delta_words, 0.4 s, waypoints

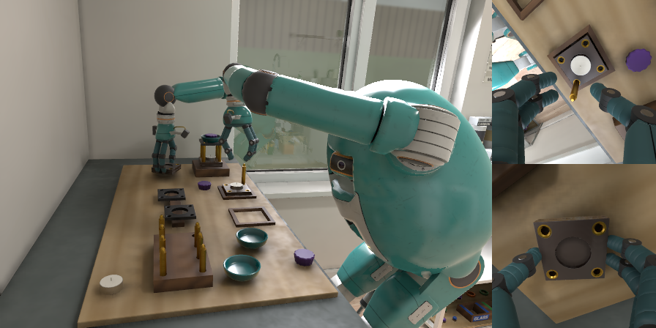R -257 358 1175, 0 100 0, -22 0 -98, 72, tips 0 -46 146, 12 43 147, -12 44 147. L -7 274 1036, 9 99 -8, -91 12 39, 37, tips 0 28 146, 12 -28 147, -12 -26 146. Base. Camera 407, 1 28 96, 100 -5 0

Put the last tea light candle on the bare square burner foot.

R right 96 up 24 near 107 cw 21 close 15t500507500i500495500m500495500 L left 57 up 3 near 136 tipaway 1 tipleft 1 open 9t500505500i500496500m500495500 B500500500
